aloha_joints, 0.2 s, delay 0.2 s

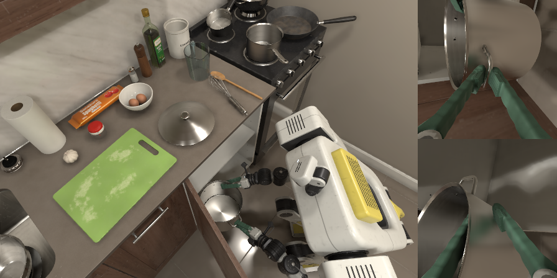R joints 9 2 -7 126 13 -23 36, 538 -293 208, 89 -8 -44, -34 -76 -56, 19. L joints 37 20 -52 122 4 -39 -88, 485 -54 229, 58 -66 -48, -30 37 -88, 7. Torso joints 7. Camera 589 347 1622, 1 -57 -82, -100 6 -5
[0.644, 0.346, -0.905, 2.132, 0.070, -0.678, -1.537, 0.06, 0.153, 0.028, -0.122, 2.207, 0.222, -0.407, 0.623, 0.15, 0.007]

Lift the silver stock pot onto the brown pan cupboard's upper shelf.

[0.339, 0.350, -0.914, 2.374, 0.382, -0.666, -1.871, 0.00, 0.039, 0.061, -0.205, 2.355, 0.151, -0.392, 0.607, 0.00, 0.007]
